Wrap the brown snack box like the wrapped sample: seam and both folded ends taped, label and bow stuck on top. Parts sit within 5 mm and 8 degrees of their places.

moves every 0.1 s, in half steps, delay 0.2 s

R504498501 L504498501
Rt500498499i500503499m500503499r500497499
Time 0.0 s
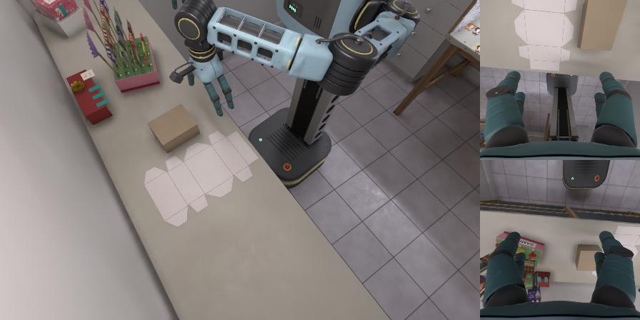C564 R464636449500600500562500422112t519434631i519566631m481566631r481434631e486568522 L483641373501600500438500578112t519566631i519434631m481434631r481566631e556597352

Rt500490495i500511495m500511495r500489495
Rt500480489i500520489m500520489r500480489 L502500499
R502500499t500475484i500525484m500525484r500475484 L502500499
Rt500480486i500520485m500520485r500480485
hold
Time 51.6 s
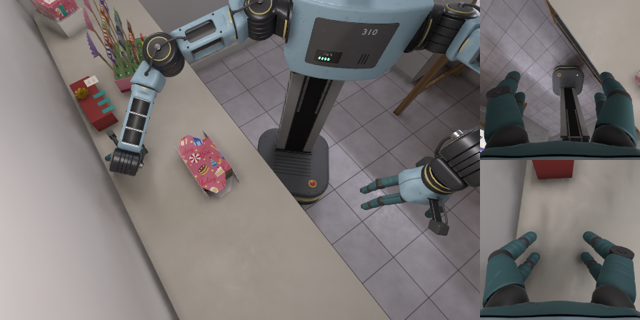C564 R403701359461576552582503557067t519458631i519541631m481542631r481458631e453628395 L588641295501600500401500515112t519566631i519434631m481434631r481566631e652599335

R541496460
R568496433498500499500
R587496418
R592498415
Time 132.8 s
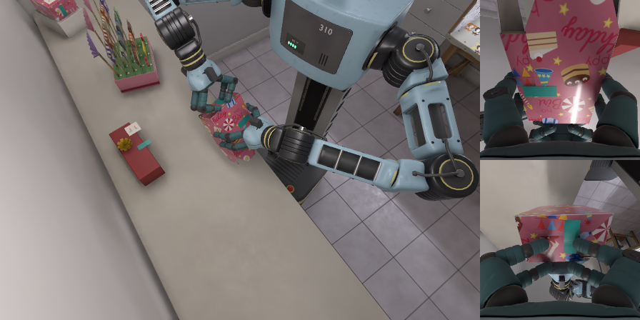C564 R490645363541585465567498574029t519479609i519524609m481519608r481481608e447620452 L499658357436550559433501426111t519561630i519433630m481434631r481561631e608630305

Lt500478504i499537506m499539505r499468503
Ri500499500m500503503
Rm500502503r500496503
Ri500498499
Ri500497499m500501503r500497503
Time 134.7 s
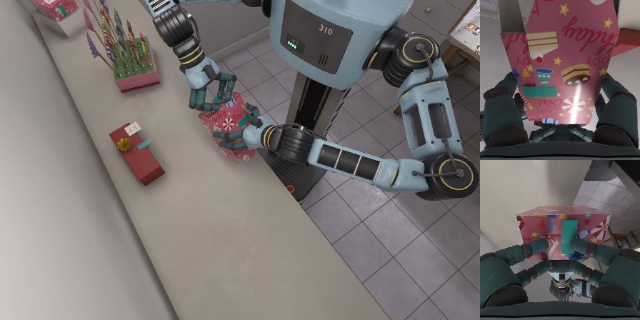C564 R490644363541585465567498574025t519479609i519520609m481521609r481478610e447619453 L499658357436550559432500426111t519561630i519434630m481434631r481562631e608630305

R487496488489504497500
R489500486492502498500
R493502488
R498504491
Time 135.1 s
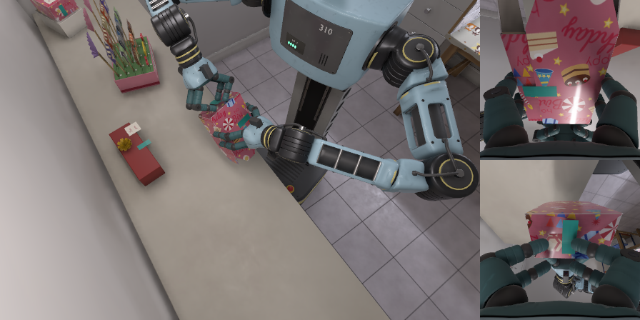C564 R488643361541581458568503573026t519479609i519521609m481521609r481479609e447620455 L499658357436550559432500426111t519561630i519434630m481434631r481562631e608630305

R503504497
hold
hold
hold
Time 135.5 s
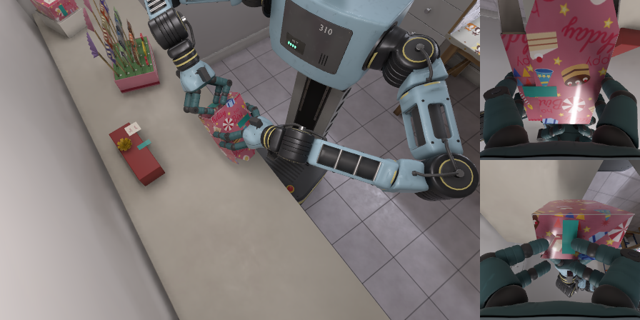C564 R487644359541580457568504573026t519479609i519521609m481521609r481479609e447621455 L499658357436550559432500426111t519561630i519434630m481434631r481562631e608630305

R504502501501500502500
R504502499t500498500i500503501m500502500r500498500
R502502499503500503500
R501500498t500496500i500505501m500504500r500496500
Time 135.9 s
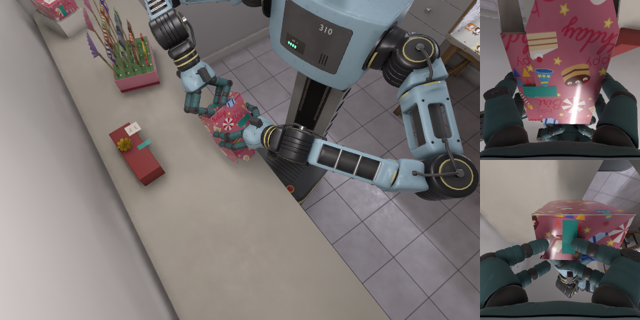C564 R487644359541580457569504573026t519479609i519521609m481521609r481479609e447621455 L499658357436550559432500426111t519561630i519434630m481434631r481562631e608630305

R501500498i500505501m500504501
R499500498t500497501i500507502m500506502r500497501
R499500498
R499500498t500497503i500507504m500506504r500497503
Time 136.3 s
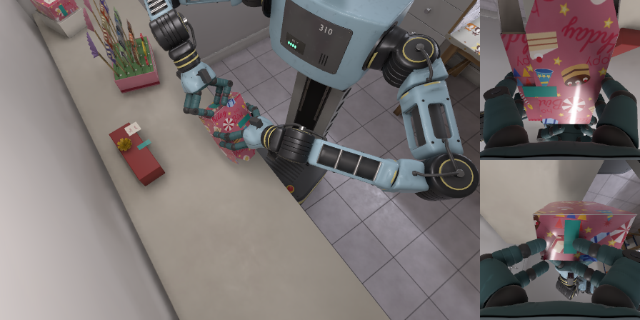C564 R487645359540581458568504573032t519475609i519524609m481523609r481476609e447621453 L499658357436550559432500426111t519561630i519434630m481434631r481561631e608630305

R499498498t500498502m500506504r500498502
R499498498t500497502i500508504m500507504r500497502
R499498498m500507504
R499500498t500496504i500510505m500510506r500496504
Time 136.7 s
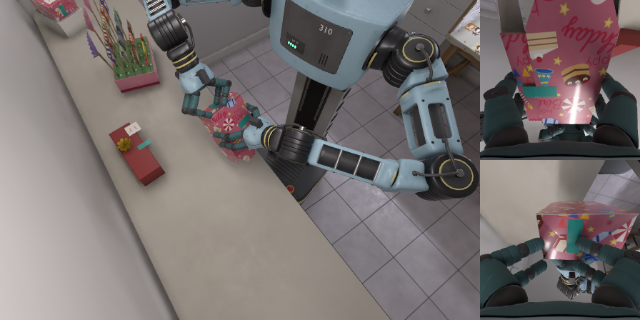C564 R486644358540581458568503573038t519473611i519527611m481527611r481473611e447621453 L499658357436550559432500426111t519561630i519434630m481434631r481562631e608630305

R497498497t500496503m500510505r500496503
R497498497t500494504i500512505m500513506r500494504
R497498497i500511505m500512506r500496503
R497498497i500510504m500511505
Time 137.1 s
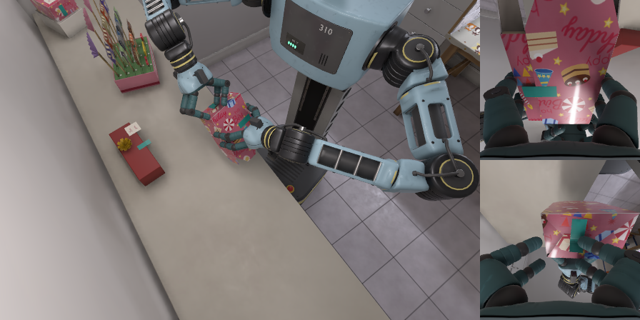C564 R485644358540581458568503573046t519469615i519532615m481531615r481470614e447620452 L499658357436550559432500426111t519561630i519434630m481434631r481561631e608630305

Ri500508502
R502500501
R504502501i500504500m500505501
Ri500503499m500504500
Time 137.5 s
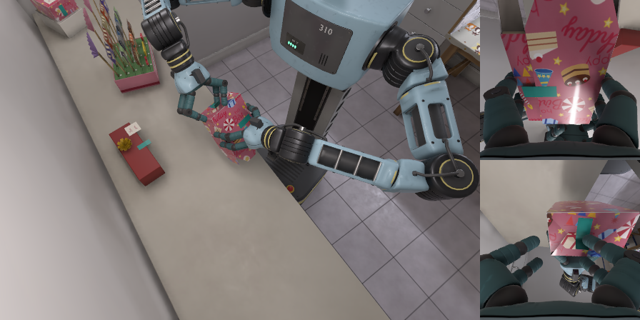C564 R483643357541581459568503573056t519466617i519538620m481538619r481466617e447620452 L499658357436550559432500426111t519561630i519434630m481434631r481561631e608630305

Ri500502499m500503500
Ri500501499m500502500
R502502501498500501500t500497503i500504501m500506502r500497502
R499500498t500497502i500504501m500506502
R497496497498500499500t500496505i500506504m500508505r500496505
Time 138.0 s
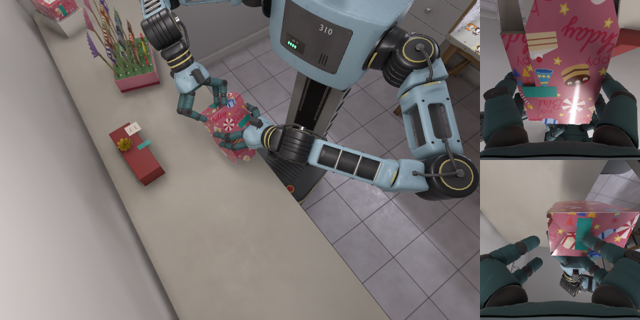C564 R483643357541581458568503573056t519466617i519538619m481537619r481466617e447620452 L499658357436550559432500426111t519561630i519434630m481434631r481561631e608630305

R495496496496500499500t500497503r500497503
R494494498t500496506i500506507m500509508r500496506
R494494498496500499500
R494494498t500497506i500505508m500508508r500497507
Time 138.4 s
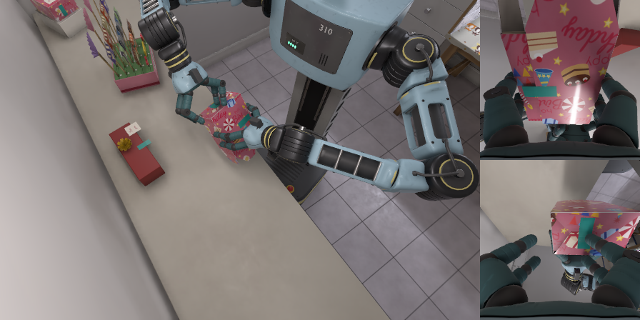C564 R482642357541581458568504573065t519461622i519543622m481542623r481461621e447620452 L499658357436550559432500426111t519561630i519434630m481434631r481561631e608630305

R494496498499502498500i500503506m500507506
R496498499498502499500i500501505m500505505r500499503
Ri500499502m500502502
Ri500497501m500500501
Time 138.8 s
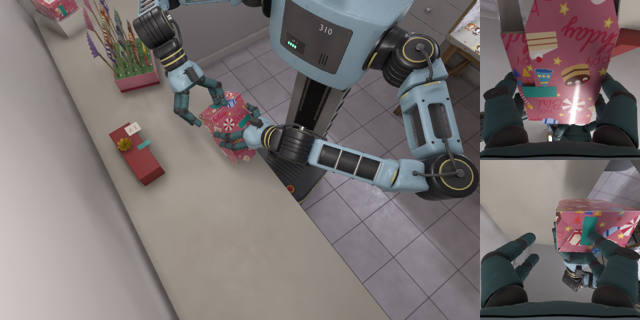C564 R480641356542580457568503573074t519457628i519548630m481548631r481458628e447620452 L499658357436550559432500426111t519561630i519434630m481434631r481561631e608630305

Ri500496500m500499499
Ri500495499m500498498
Ri500495499m500497498
Ri500494498m500497498
Rm500497498
R504504499i500494498m500497498
R505506497i500493499m500497498
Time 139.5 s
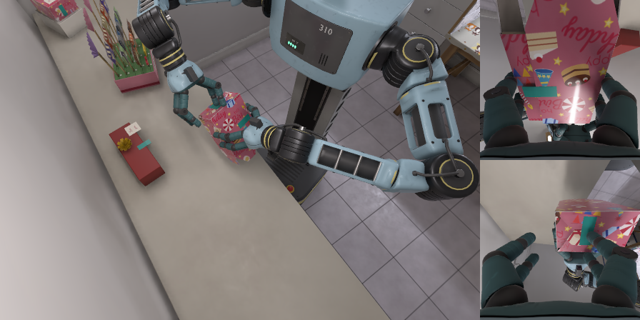C564 R480641356542580457568503573072t519457628i519546630m481545630r481457628e447620452 L499658357436550558433501426111t519561630i519434630m481435631r481562630e608630305

R505506497i500493499m500498499
R506508495i500492500 Lt499476504i500536506m500537505
Ri500492500
hold
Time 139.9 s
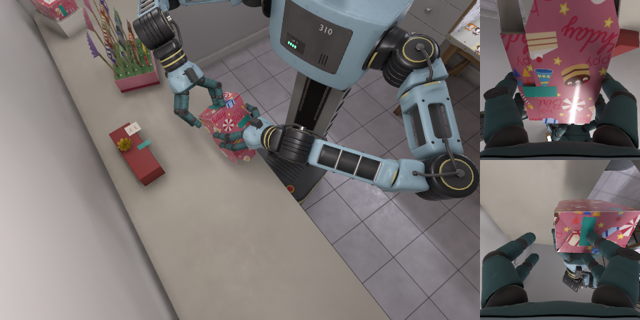C564 R481641356542580457568503573072t519457628i519545628m481543628r481457628e447620452 L499658357436550558433501426111t520561630i519434630m481435631r481562630e608630305

R502502499i500491500
R502498501
R499494502i500490501m500500501
R499492504
R499492504
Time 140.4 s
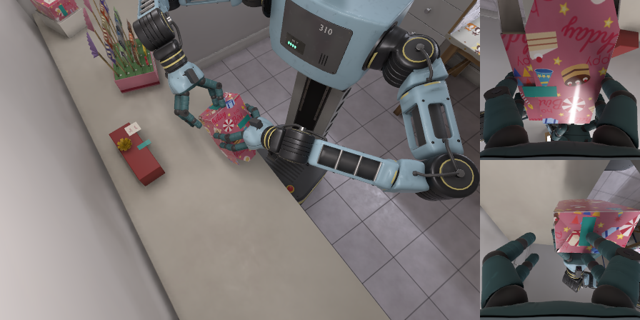C564 R481641356543580457568503573071t519457628i519545628m481542628r481457628e447620452 L499658356436550558433501426111t519561630i519434631m481435631r481562630e608630305

R499492504
R499492504i500498500
R498492506i500504500
R498490506i500506500
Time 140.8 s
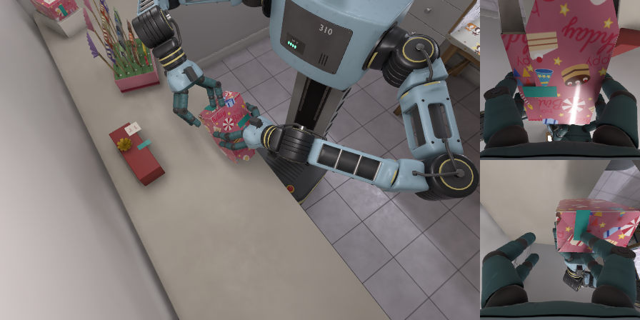C564 R480640356542580456569504573063t519457628i519536629m481542629r481457628e447620452 L499658357436550558433501426111t519561630i519434630m481434631r481562630e608630305

R498488508i500506500
R498490506i500504500
hold
R499496502
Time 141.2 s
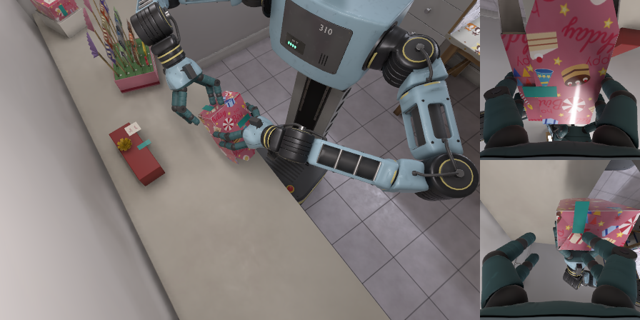C564 R480639357542579456569504573067t519457628i519540629m481542629r481457628e447620453 L499658357436550559432500426111t519561630i519434630m481434631r481562630e608630305

hold
hold
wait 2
R496502493
R492506485
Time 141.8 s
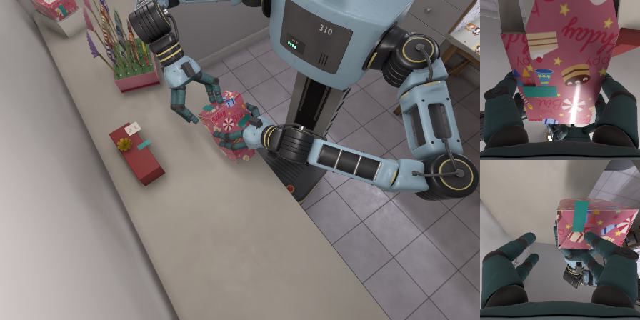C564 R479638357542579456569504573068t519457628i519542629m481542629r481457628e447619453 L499658357436550559432500426111t519561630i519434630m481434631r481562630e608630305

R491508483
R494510484
R499508489
R504508495
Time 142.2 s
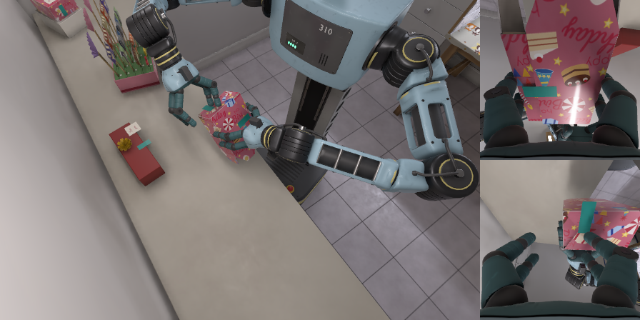C564 R478639355542579456569504573068t519457628i519542629m481542629r481457628e447620451 L499658357436550559433500426111t519561630i519434630m481434631r481562630e608630305

R507508498
hold
hold
Ri500501500
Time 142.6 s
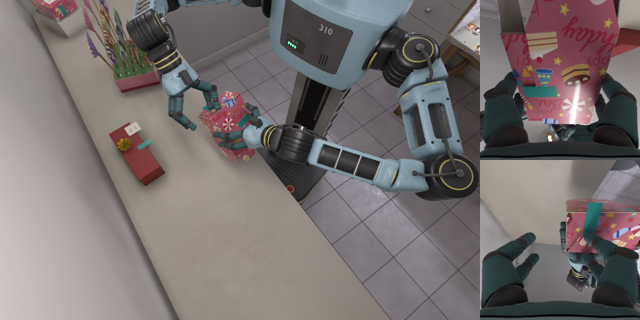C564 R478640354542579456569504573068t519457628i519542629m481542629r481457628e447620450 L499658357436550559432500426112t519561630i519434630m481434631r481562630e608630305

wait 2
Ri500502500
hold
R506498502
R508498500
R510496501i500502500
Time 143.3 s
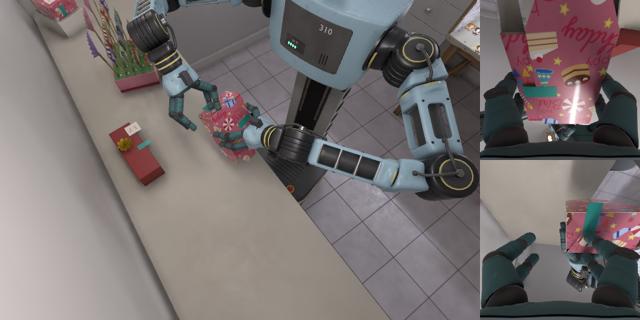C564 R478641354542580456568504573068t519457628i519542628m481542629r481457628e447620450 L499658357436550559432501426111t519561630i519434630m481434631r481562631e608630305

R513496500
R513496500498500499500
R513496500i500502500
hold
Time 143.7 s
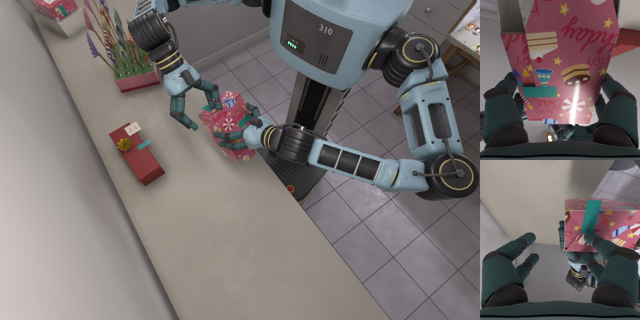C564 R479640354542580457568504573069t519457628i519542628m481542629r481457628e447620450 L499658357436550559432500426111t519561630i519434630m481434631r481562631e608630305

hold
hold
hold
R496492505i500502501
R491484508
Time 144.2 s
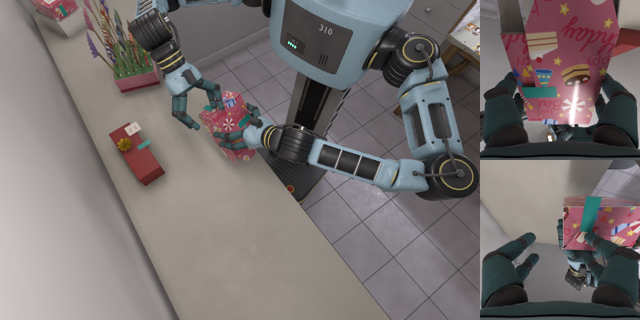C564 R480640354542579456568504573069t519457628i519543628m481542629r481457628e447620450 L499658357436550559432500426111t519561630i519434630m481434631r481562631e608630305

R489484507
Ri500499500 Li499536506m499537506r499467503
hold
Lt500476504i499536506m499538506r499467503
